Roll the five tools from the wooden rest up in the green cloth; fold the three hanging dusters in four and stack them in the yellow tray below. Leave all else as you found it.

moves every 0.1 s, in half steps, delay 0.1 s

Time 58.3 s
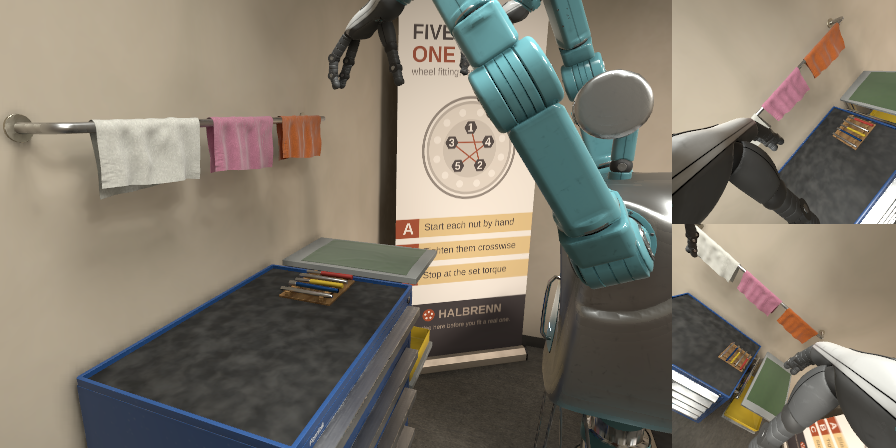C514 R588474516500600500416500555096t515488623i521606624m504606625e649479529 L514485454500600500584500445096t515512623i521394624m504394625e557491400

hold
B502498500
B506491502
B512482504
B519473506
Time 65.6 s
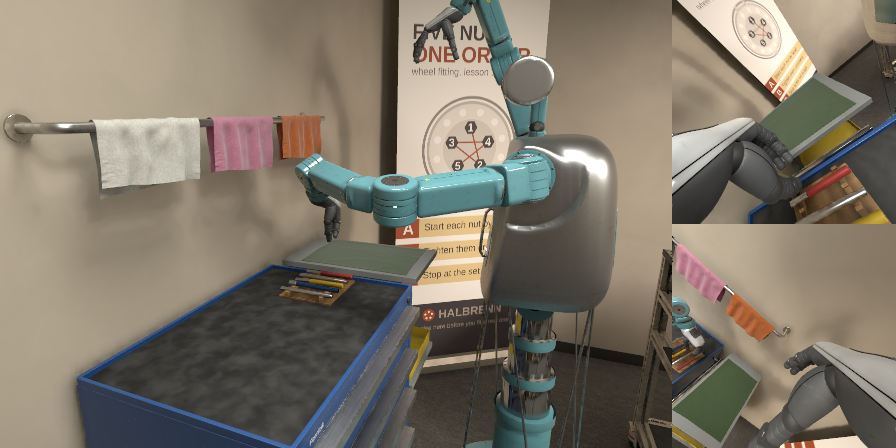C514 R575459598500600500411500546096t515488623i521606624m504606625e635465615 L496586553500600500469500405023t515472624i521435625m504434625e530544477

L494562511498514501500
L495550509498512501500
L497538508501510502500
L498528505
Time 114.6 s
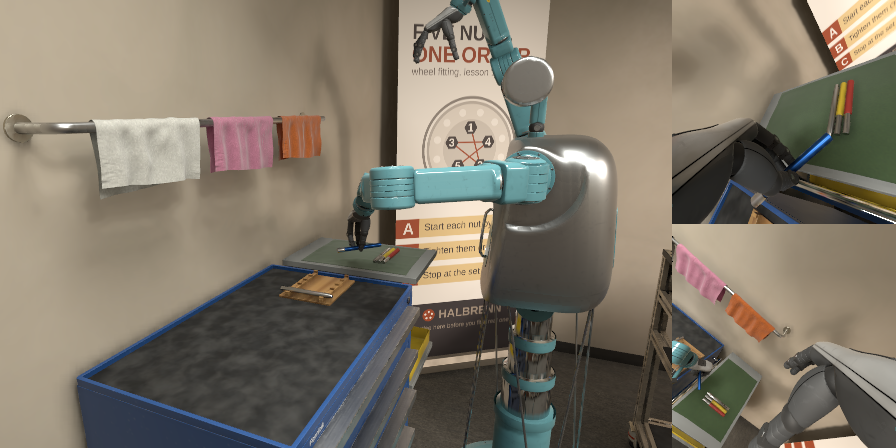C514 R575459598500600500411500546096t515488623i521606624m504606625e635465615 L520596576500600500547499412008t515464624i522441625m504441625e528537484

L550498561501460502500
L550498563500462500500e501502594
L550498563500462500500e507500598
L550498561500464500500e515502601
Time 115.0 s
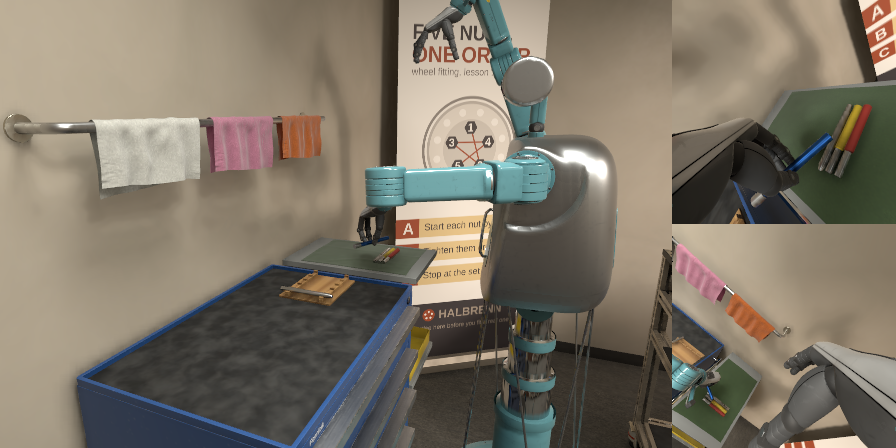C514 R575459598500600500411500546096t515488623i521606624m504606625e635465615 L530596589500600500570500428008t515464624i522441625m504441625e528538504

L548502557500466500500
L543506551500468500500t503482493i498513495m500508496
L536512545502472499500
L527518536502480499500
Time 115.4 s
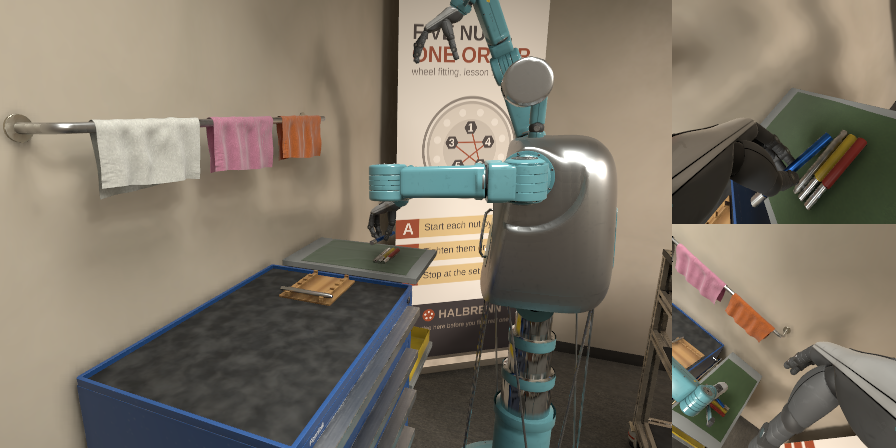C514 R575459598500600500411500546096t515488623i521606624m504606625e635465615 L540597601500600500585500448008t516464624i521441625m504441625e533541522

L520526526500486500500
L514532516501490502500
L509532509501494502500
L503532503
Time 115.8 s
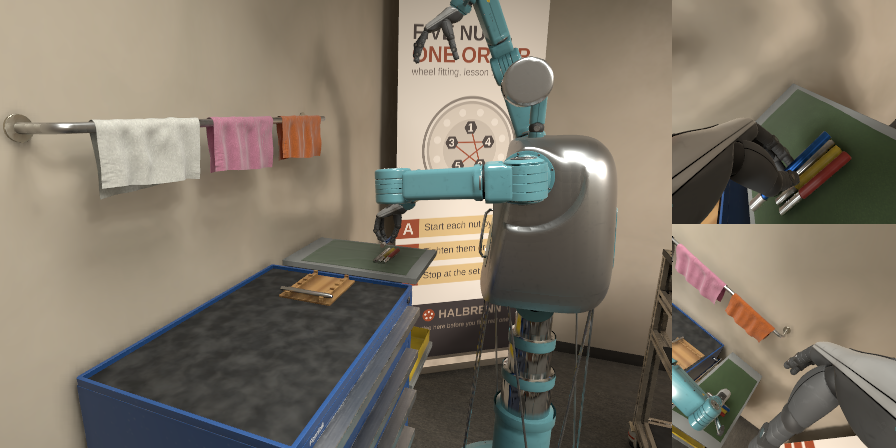C514 R575459598500600500411500546096t515488623i521606624m504606625e635465615 L544603606500600501590500457007t516464624i521441625m503442625e537545528

L500530500e503508503
L499524498m501506498
L500516500
L500512500
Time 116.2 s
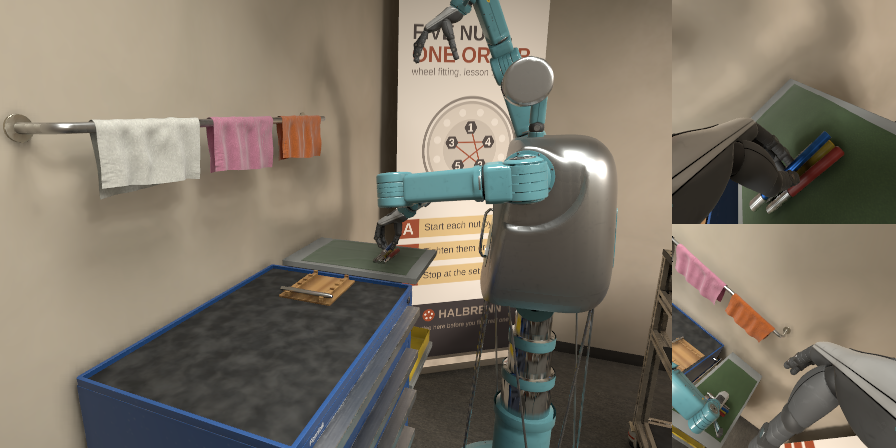C514 R575459598500600500411500546096t515488623i521606624m504606625e635465615 L544608606500600501590500457008t516464624i521441625m504442625e537547529

L500508500
L500506500
hold
hold
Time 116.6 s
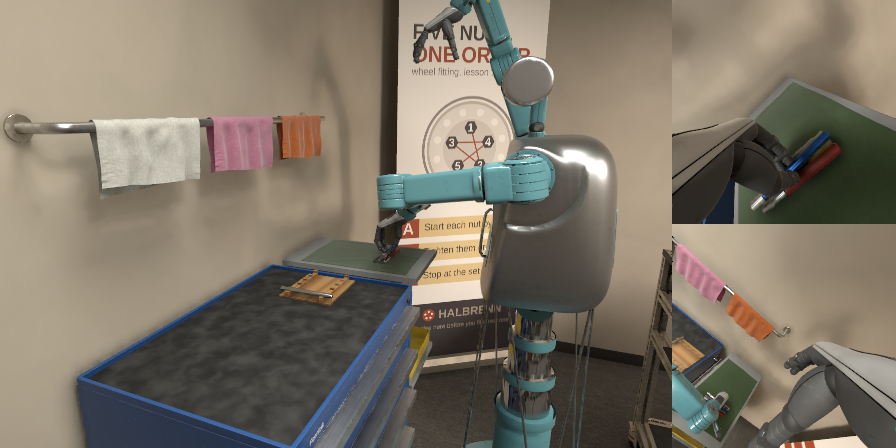C514 R575459598500600500411500546096t515488623i521606624m504606625e635465615 L544610606500600501590500457008t516464624i521441625m504442625e537548529

hold
L502502499500502500500
L502502499500506500500
L502502499500508500500
L502502499500506500500t501482493
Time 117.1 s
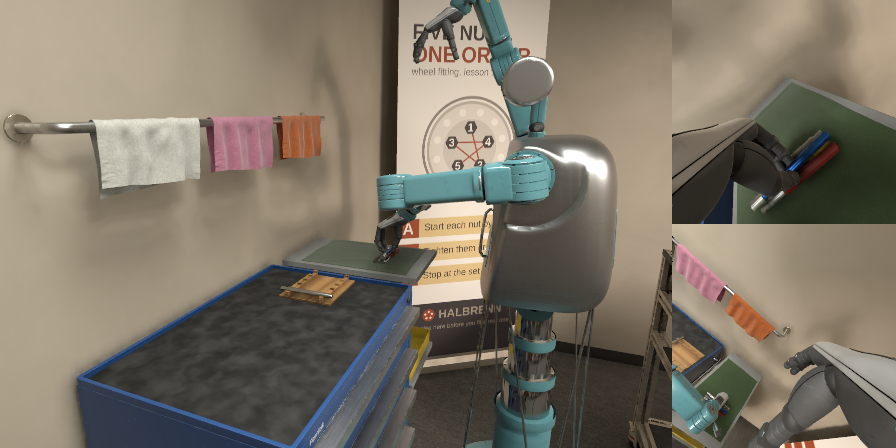C514 R575459598500600500411500546096t515488623i521606624m504606625e635465615 L544610606500600501589500454008t516464624i521441625m504442625e537548528

hold
L500502500
hold
Lt501486496i500510497m500505498
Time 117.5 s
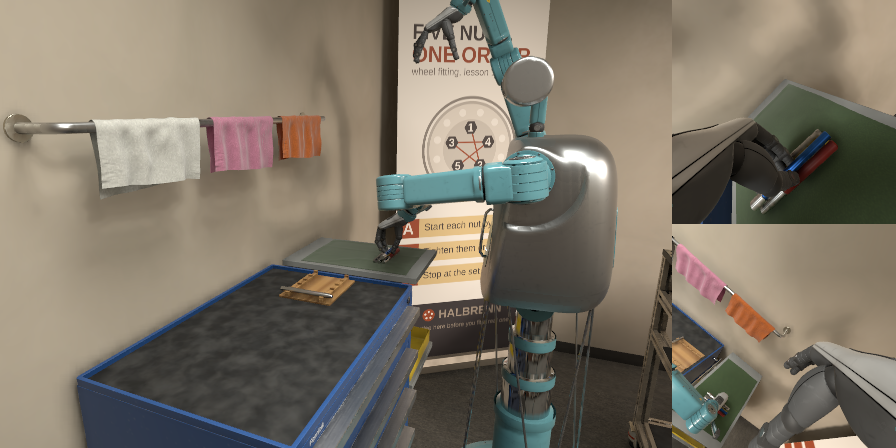C514 R575459598500600500411500546096t515488623i521606624m504606625e635465615 L544610606500600501588501453008t516464624i521441625m504442625e537548528

Lt500495499i500503499m500502499
Lt500501500i500499500m500499500
Li500498500m500498500
Lt500501499i500498500m500498500
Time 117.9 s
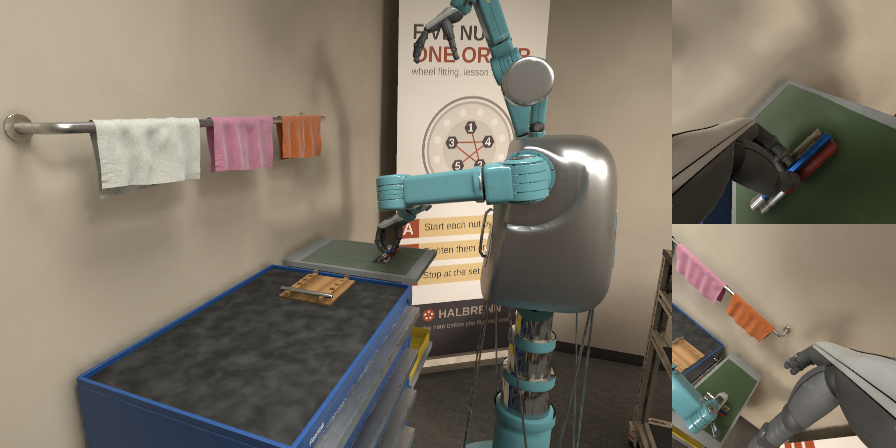C514 R575459598500600500411500546096t515488623i521606624m504606625e635465615 L544610606500600501588501453010t515466625i521441625m504441625e537548528

Lt500502499i500497500m500497500
L500502500t500505500i500495500m500494501
Lt500505500i500495500m500493501
Li500498500m500494501
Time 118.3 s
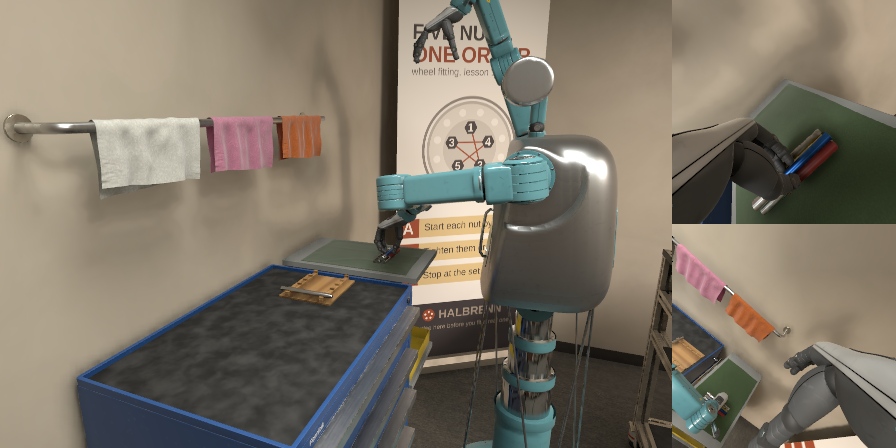C514 R575459598500600500411500546096t515488623i521606624m504606625e635465615 L544611606500600501588501453017t515469624i521436626m504438625e537548528

Lm500495501
hold
hold
Lm501500500
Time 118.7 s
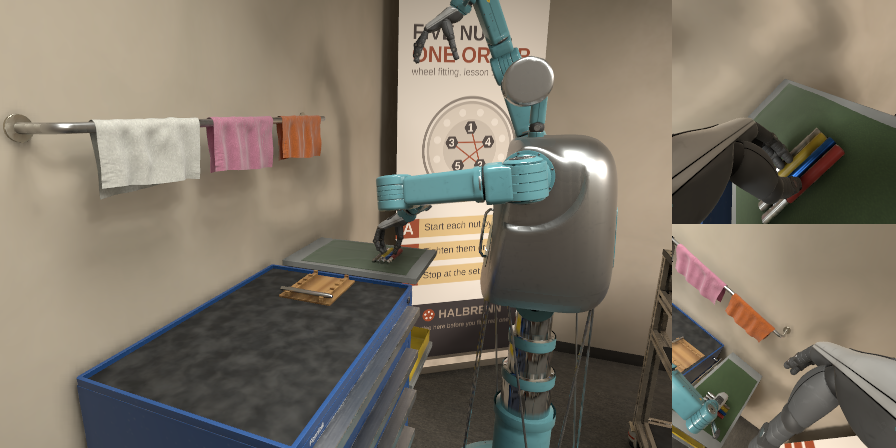C514 R575459598500600500411500546096t515488623i521606624m504606625e635465615 L544611606500600501588501453023t515471624i521435626m504432626e537548528

Lm500502500
Lm500503500
hold
hold
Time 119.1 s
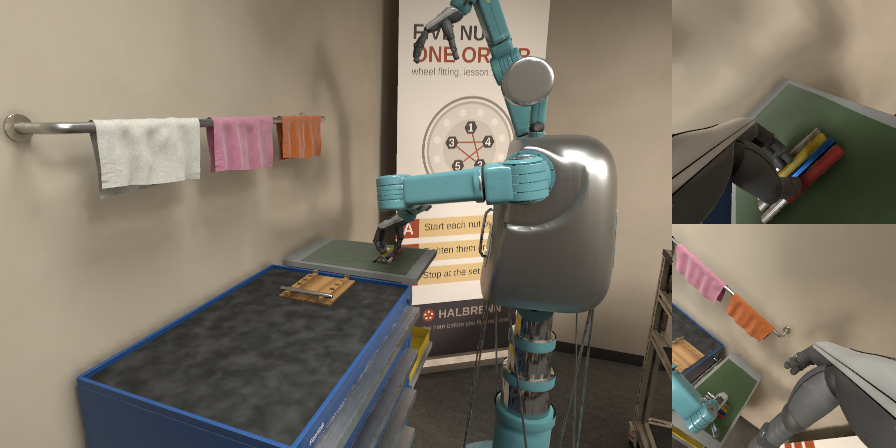C514 R575459598500600500411500546096t515488623i521606624m504606625e635465615 L544611606500600501588500453022t515472624i521435626m504434626e537548528

L500498500
L500494500m500501499
L500486500
L499478498
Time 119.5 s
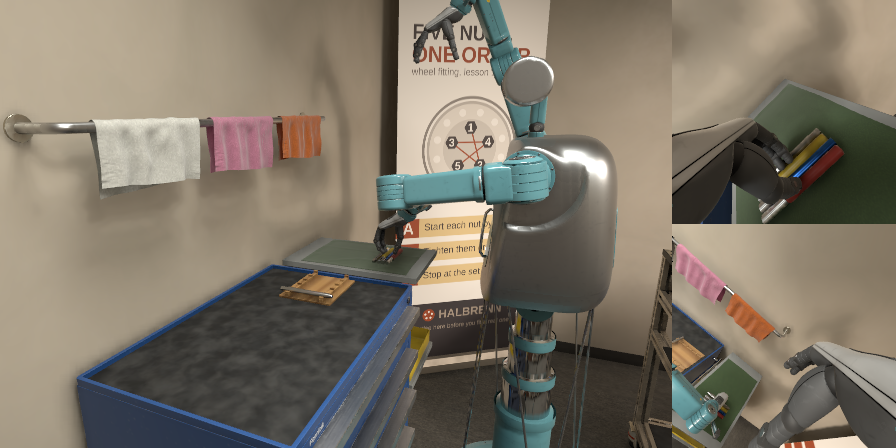C514 R575459598500600500411500546096t515488623i521606624m504606625e635465615 L544610606500600501588500453022t515472624i521435625m504435625e537548528

L497472499
L497468499m500499501
L496464495500504500500
L491464491500506500500
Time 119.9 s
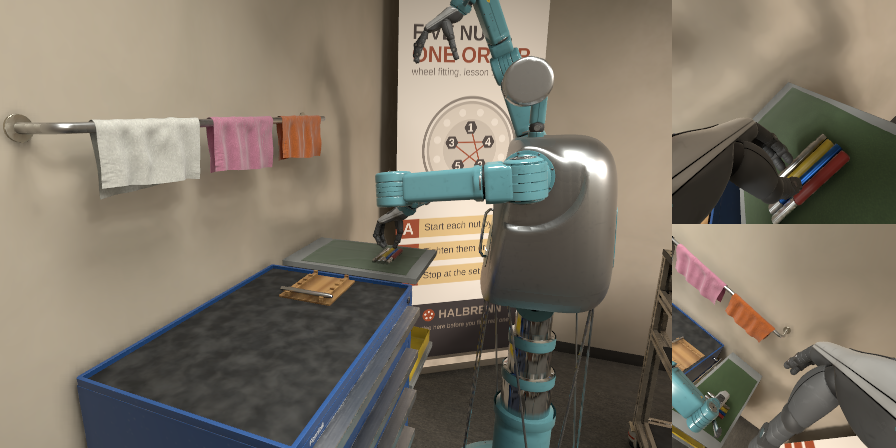C514 R575459598500600500411500546096t515488623i521606624m504606625e635465615 L544604606500600501588500453022t515472624i521435625m504435625e536544526

L485468481499510498500
L477476469497516499500e480478456
L466482458500522500500e476480436
L460488450500526500500e473482422
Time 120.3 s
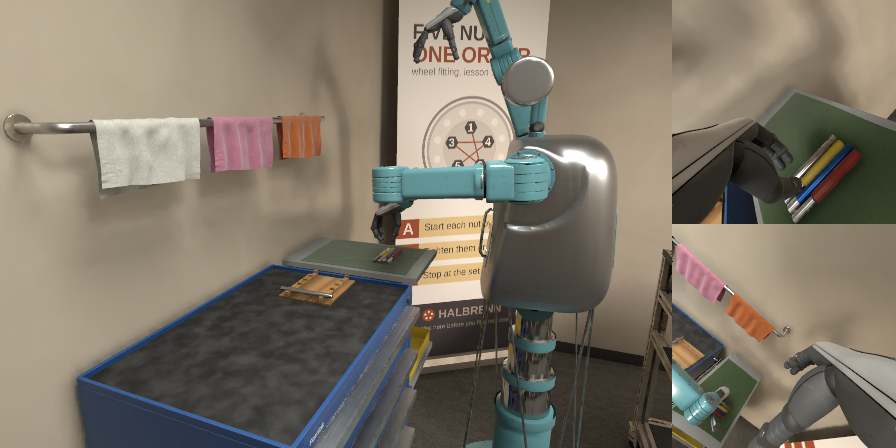C514 R575459598500600500411500546096t515488623i521606624m504606625e635465615 L540597601500600500583500444022t515472624i521435625m504435626e531540517

L453494440500530500500e476488408
L448498434500534500500e482492398
L447500432499536498500e490492395
L446502430499536498500e497490396
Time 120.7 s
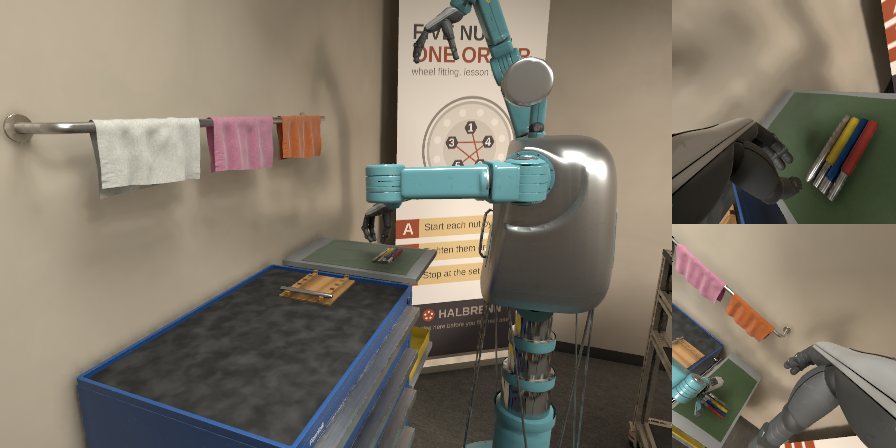C514 R574459598500600500411500546096t515488623i521606624m504606625e635465615 L530596588500600500568500427022t515472624i521435625m504435626e527538496

L446502430500536500500
L445500431500536500500
L445500431500536500500
L445500431500536500500
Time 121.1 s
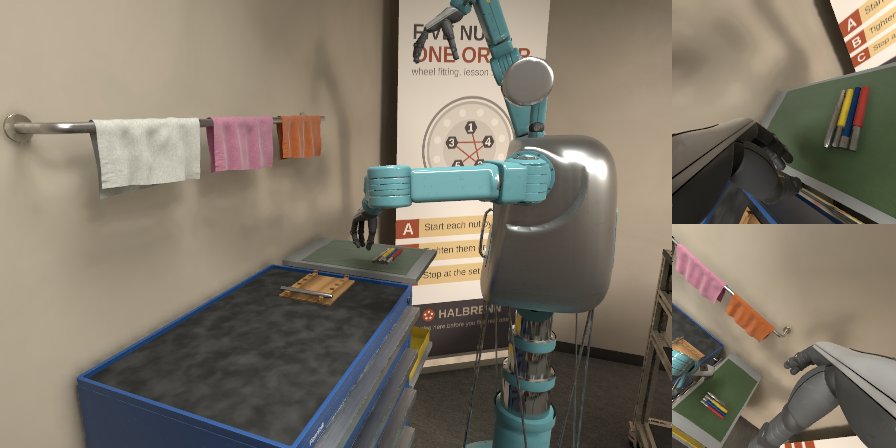C514 R574459598500600500411500546096t515488623i521606624m504606625e635465615 L518596573500600500547500411022t515472624i521435625m504435626e529536477

L446502430498536501500
L446502430498536501500
L446502430500538500500
L445500431500538500500
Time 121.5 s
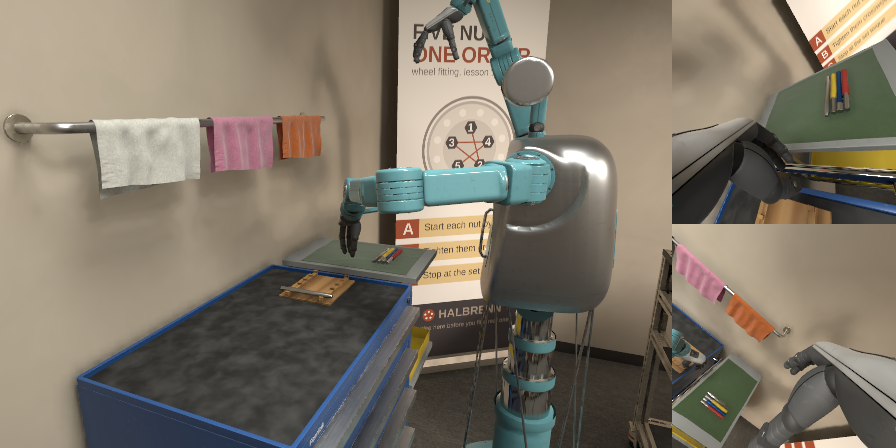C514 R575459598500600500411500546096t515488623i521606624m504606625e635465615 L507597558500600500522500402022t515472624i521435625m504435626e532537466

L446502430497538499500
L447502432497538499500
L447502432500538500500
L447502432500536500500e498506510
